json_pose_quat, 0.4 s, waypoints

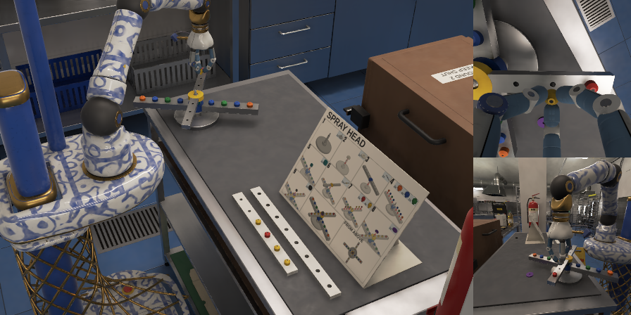R 496 348 146, -3 -1 -100, 88 47 -3, 11, tips 0 -14 146, 11 7 146, -12 6 146. Base. Camera -191 -1420 1206, 34 72 -61, 91 -43 0
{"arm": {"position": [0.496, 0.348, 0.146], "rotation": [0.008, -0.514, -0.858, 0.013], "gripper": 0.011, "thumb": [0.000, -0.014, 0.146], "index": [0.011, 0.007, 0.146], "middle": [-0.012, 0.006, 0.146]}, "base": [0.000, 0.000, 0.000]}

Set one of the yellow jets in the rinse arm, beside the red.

{"arm": {"position": [0.496, 0.349, 0.132], "gripper": 0.000, "thumb": [0.000, -0.009, 0.144], "index": [0.005, 0.002, 0.143], "middle": [-0.005, 0.003, 0.143]}}
